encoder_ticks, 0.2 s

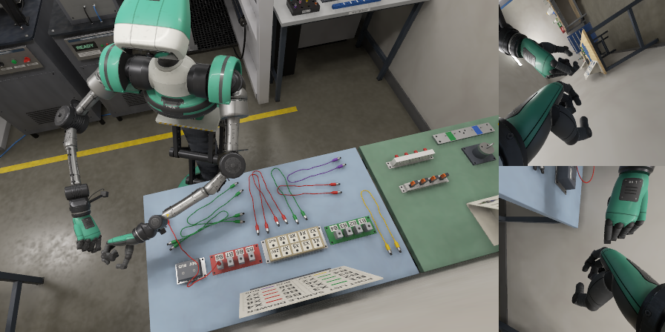R joints 49 47 -57 90 40 -36 -33, 637 -216 1012, 65 -33 -68, 44 90 0, 14, tips 17 26 106, 17 67 108, 6 43 74, -10 40 66, -21 39 59. L joints 60 15 -74 64 -13 -2 -11, 684 -72 1054, 98 -11 -17, 12 99 1, 14, tips 17 -27 106, 17 -68 107, 6 -43 74, -10 -40 66, -22 -39 60. Torso joints 381. Base. Camera 703 451 2021, -46 -12 -88, -20 98 -3
2608,2581,1396,3073,2504,1640,1670,14,17,26,106,17,67,108,6,43,74,-10,40,66,-21,39,59,2726,2223,1204,2776,1897,2020,1924,14,17,-27,106,17,-68,107,6,-43,74,-10,-40,66,-22,-39,60,381,0,0,2048

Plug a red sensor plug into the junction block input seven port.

2608,2581,1395,3071,2505,1641,1669,14,17,26,106,17,67,108,6,43,74,-10,41,65,-21,39,59,2733,2232,1188,2800,1914,1985,1937,14,17,-26,106,17,-68,107,6,-43,74,-10,-40,66,-21,-39,60,381,0,0,2048
